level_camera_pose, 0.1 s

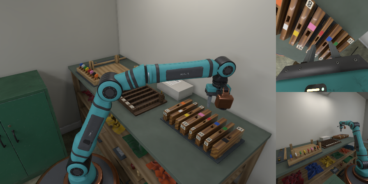R 404 564 799, 0 100 0, 100 0 -8, 44. Base. Camera 1610, 0 51 86, 100 1 0
R601641450500600500600500492044 B500500500

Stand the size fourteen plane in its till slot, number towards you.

R614645441500600500590500457044
